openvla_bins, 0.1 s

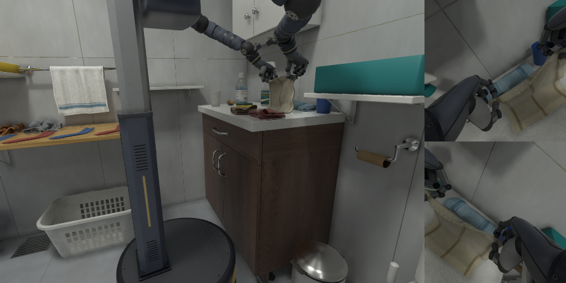R 377 -282 975, 0 94 34, 90 -15 40, 0, tips 19 39 106, 22 53 107, 6 45 63, -10 43 56, -22 42 51. L 312 -318 1151, 9 99 6, -98 10 -20, 0, tips 18 -38 107, 22 -54 107, 6 -45 63, -10 -43 56, -22 -42 51. Base. Camera 1000, -3 -97 -26

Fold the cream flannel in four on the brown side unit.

132 131 130 128 128 128 0 128 128 128 128 128 128 128 128 128 128 128 128 128 128 128 132 131 130 129 128 127 0 128 128 128 128 128 128 128 128 128 128 128 128 128 128 128 128 128 128
